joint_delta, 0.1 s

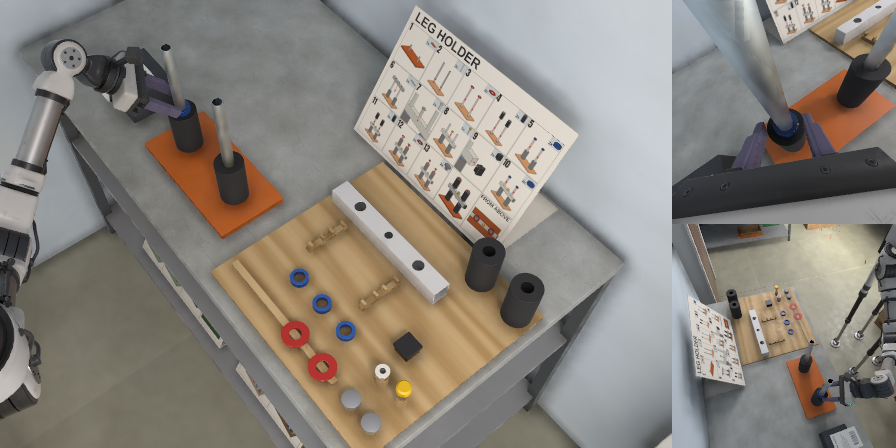R joints -75 58 41 74 102 88 48, 771 400 931, 65 -36 -67, -48 -88 0, 48. Torso joints 627. Camera 324 -583 2039, 37 41 -83, 74 -67 0

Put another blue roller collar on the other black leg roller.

R472496497539487528488500
